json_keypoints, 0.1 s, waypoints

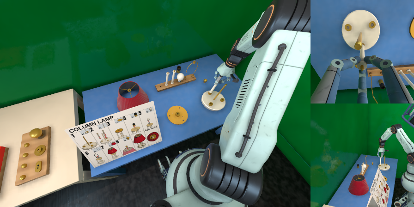R 397 -364 164, 1 0 -100, 55 84 1, 9, tips 0 -13 146, 11 6 145, -11 6 146. Base. Head -18 61. Camera 35 189 793, 46 -15 -87, -31 -95 0
{"arm": {"points": [395.7, -364.1, 284.1, 388.5, -376.1, 164.0, 404.6, -351.6, 164.2], "thumb": [0.0, -12.8, 145.6], "index": [10.8, 6.2, 145.5], "middle": [-10.9, 6.5, 145.7]}, "base": [0.0, 0.0, 0.000], "head": [-0.319, 1.059]}

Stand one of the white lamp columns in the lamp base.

{"arm": {"points": [396.8, -364.8, 277.1, 391.2, -372.4, 157.0, 402.3, -355.8, 157.1], "thumb": [0.0, -0.2, 138.7], "index": [-5.5, -3.7, 134.6], "middle": [5.2, -3.4, 135.7]}, "base": [0.2, 0.0, 0.000], "head": [-0.316, 1.059]}
